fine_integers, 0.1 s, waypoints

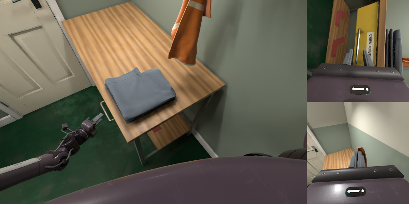R 672 -319 1403, 97 -6 -22, -6 -100 0, 3. L 545 169 746, 73 -54 -41, 15 -45 88, 31. Base. Head -14 57. Camera 123 -18 1474, 52 -13 -84, -25 -97 0
67222,-31896,140296,24253,-708,19365,300,54520,16915,74643,19674,6702,7661,3139,0,0,0,-2512,9995

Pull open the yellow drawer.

67150,-31853,140249,24277,-801,19273,253,55285,15882,74068,19791,6629,7670,3139,-23,-46,5,-2584,9877
